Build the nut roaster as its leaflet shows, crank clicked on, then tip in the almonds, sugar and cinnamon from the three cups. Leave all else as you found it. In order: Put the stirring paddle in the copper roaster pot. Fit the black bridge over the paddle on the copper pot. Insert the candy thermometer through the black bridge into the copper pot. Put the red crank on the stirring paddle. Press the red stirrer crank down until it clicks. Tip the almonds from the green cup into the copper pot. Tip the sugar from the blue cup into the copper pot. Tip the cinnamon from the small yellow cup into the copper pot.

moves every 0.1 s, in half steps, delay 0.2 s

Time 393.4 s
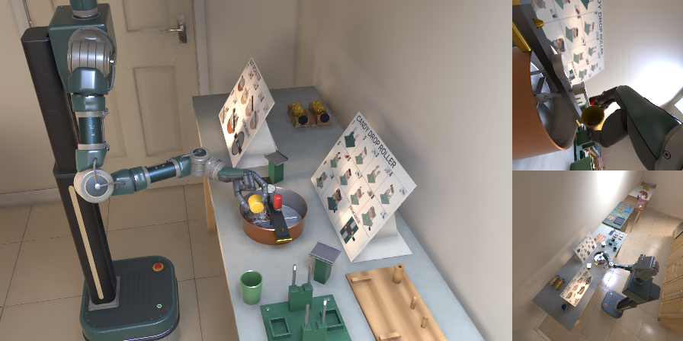C535 R499727534543563436582443499037t514519624i524572625m507570625r490543556l478542551e383703527

R498508478573500480500e467484478
R499510480576502483500e473484478
R499510483577504487500e480484478
R497510487577506494500t503518497m499492498
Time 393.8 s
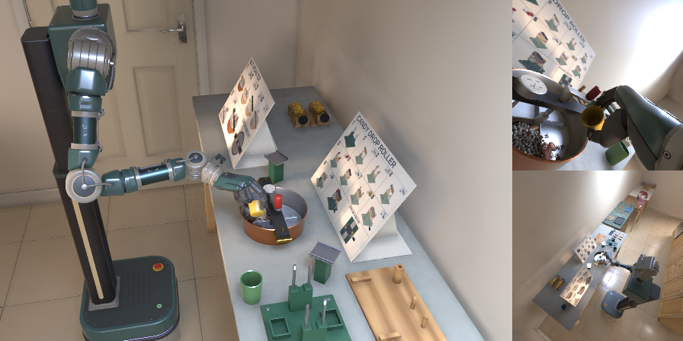C535 R500729531553580472573440466037t514519624i524572625m507570625r490543556l478542551e376701524

R498508488577508500500
R498506491575510504500
R499504496574512510500e511464450
R499500493570516513500
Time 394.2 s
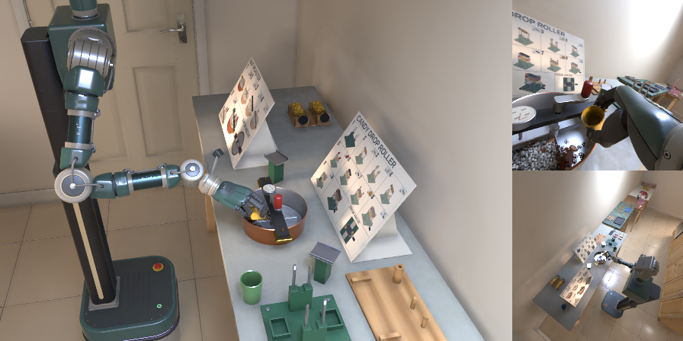C535 R500732529555582515569465436037t515519624i524572625m506570625r490543556l478542551e374697519

R510484471552530510500
R524470447529546505500
R535466426510558500500e542544553
R543478412500566497500e561548567
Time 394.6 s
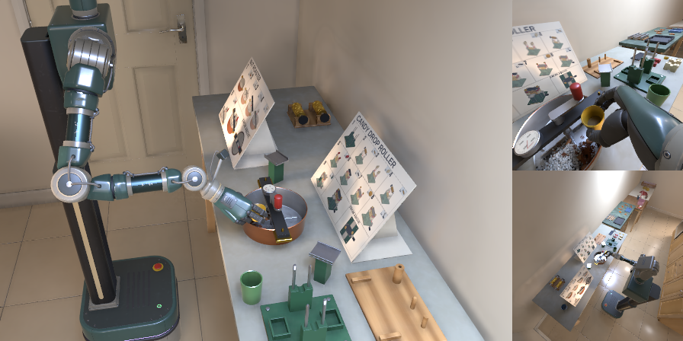C535 R501730526556573539558500418037t515519625i524572625m506570625r490543556l478542551e378696516

R545502405496570498500e578546576
R546524407496570498500e591536578
R541550416496564498500e594524573
R537568424496558498500e596510562
